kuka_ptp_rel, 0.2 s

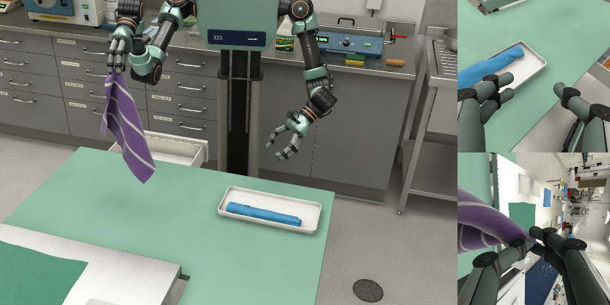R joints 50 14 106 14 -96 4, 691 -303 1307, 86 0 -50, 50 0 86, 0, tips 0 -7 145, 12 2 147, -12 2 145. L joints 14 18 101 58 -79 44, 582 176 1002, 45 -65 -61, -82 -58 0, 51, tips 0 35 146, 12 -34 147, -12 -34 147. Torso joints 780. Base. Camera 1959 164 1884, -83 -9 -55, -11 99 1

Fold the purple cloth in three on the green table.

R: PTP_REL {A1 -0.03, A2 0.06, A3 0.19, A4 0.06, A5 -0.11, A6 0.06}
L: PTP_REL {A1 -0.10, A2 0.07, A3 0.19, A4 0.04, A5 0.02, A6 0.08}
SET_base({forward -40.0, left -40.8, turn_left -3.68})
